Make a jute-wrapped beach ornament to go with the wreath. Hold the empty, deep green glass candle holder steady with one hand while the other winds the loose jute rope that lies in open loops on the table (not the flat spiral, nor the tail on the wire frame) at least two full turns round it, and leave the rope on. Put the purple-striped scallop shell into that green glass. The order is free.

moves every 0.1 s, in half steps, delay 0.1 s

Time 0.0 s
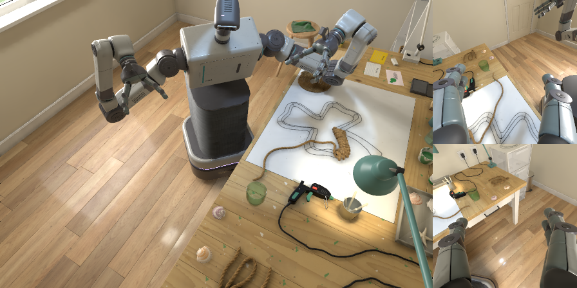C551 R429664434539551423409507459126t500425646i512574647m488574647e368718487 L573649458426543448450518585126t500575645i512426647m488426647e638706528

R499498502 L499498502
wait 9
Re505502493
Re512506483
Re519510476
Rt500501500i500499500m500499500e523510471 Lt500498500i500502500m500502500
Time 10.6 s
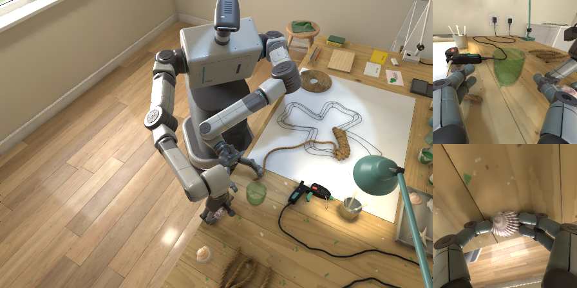C551 R494734358500600500426500432040t500472629i512529630m488530630e439688435 L521720385557517420418500442100t500559646i512442646m488442646e563665470

hold
hold
R501490503 L507504490t500493500i500506500m500506500e489504500
R501482503 L512512477e478502499
R500476504 L517516466i500506500m500506500
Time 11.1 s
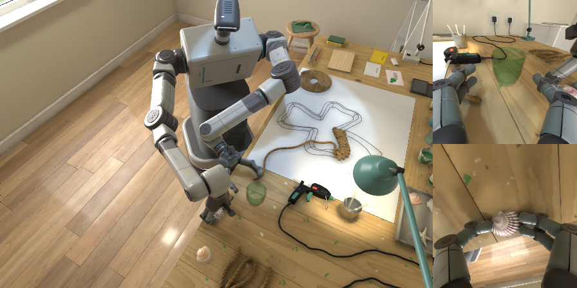C551 R494733358500600500426500432040t500472629i512529631m488530631e439687435 L522722382557517420418500442091t500554646i512446646m488446646e561665470

R500474504 L518520462t500499500i500506500m500506500
R504462506498500499500 L522518464i500506500m500506500
R508448508496500498500 L522512468t500499500i500506500m500506500
R509434510494500498500 L519506476t500497500i500506500m500506500
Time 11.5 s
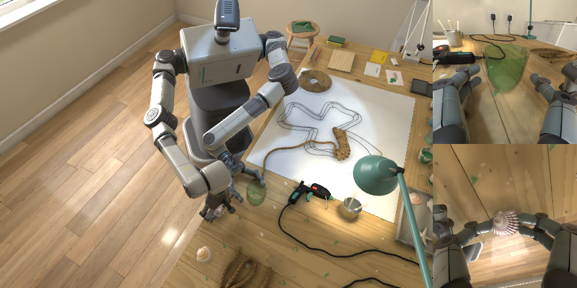C551 R494726358500600499426499432040t500472629i512529631m488530631e439685435 L526726374557517420419500442083t500553646i512452646m488452646e560668469

R513424510495500496500 L515504480t500496500i500506500m500506500
R525418513495500496500 L511502490t500496500i500505500m500505500
R538428518495500496500 Lt500496500i500505500m500505500
R559446525493500497500 Lt500496500i500501500m500505500
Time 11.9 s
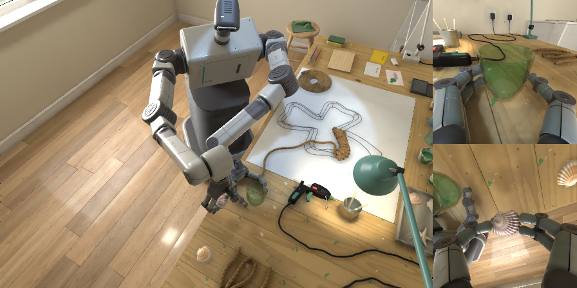C551 R499712360503600495426499432040t500472629i512529631m488530631e440678435 L528727371557517420418500442073t500548646i512458646m488458646e560670469

R575464528491500496500 Lt500496500i500499500m500505500
R585482530493500497500 Lt500496500i500499500m500505500
R589490532493500495500 Lt500495500m500505500
R586498533495500496500 Lt500495500m500499500
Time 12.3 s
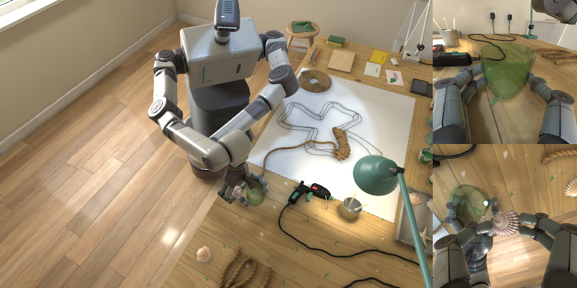C551 R515707365506599490426497433040t500472629i512529631m488530631e448677435 L528727371557517420418500442067t500544646i512457646m488463646e560670469

R581502530495500496500 Lt500499500i500501500m500501500
R560510523494500498500 Lt500494499i500506500m500506499
R537514516494500498500 L501496503t500489499i500510500m500512499
R516512509 Lt500484498i500513499m500514498
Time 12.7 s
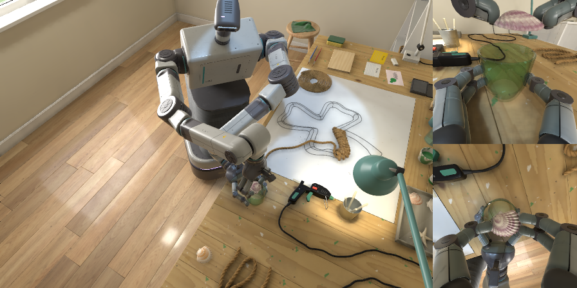C551 R528709370508599486426497433040t500472629i512529631m488530631e454677436 L528727371557517420418500442064t500542645i512459646m488463646e560670469

Li500511499
Lt500483498i500512499m500514498
R501496503
hold
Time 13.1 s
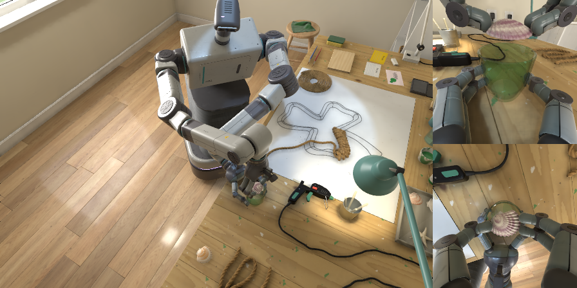C551 R529710370508599486426497433040t500472629i512529631m488530631e454678436 L528727371557517420418500442062t500542646i512460647m488464646e560670469

hold
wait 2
R498496506
R499494508
R499494506
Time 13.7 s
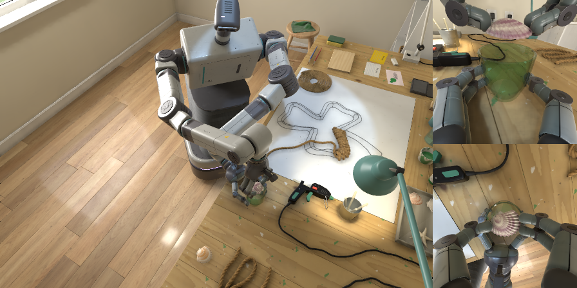C551 R529710370508599486426497433040t500472629i512529631m488530631e454678436 L528727371557517420418500442062t500542646i512460647m488464646e560670469

hold
hold
R500504504
R498512504
R498516504
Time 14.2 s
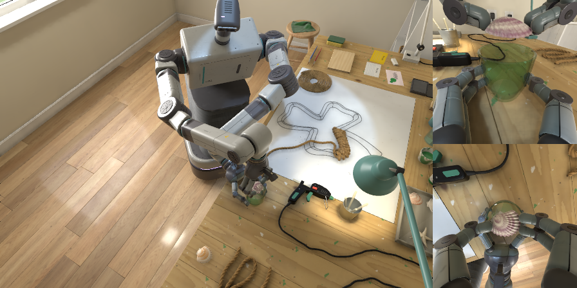C551 R529710370508599486426497433040t500472629i512529631m488530631e453679436 L528727371557517420418500442062t500542646i512460647m488464646e560670469

R499514502
hold
hold
hold
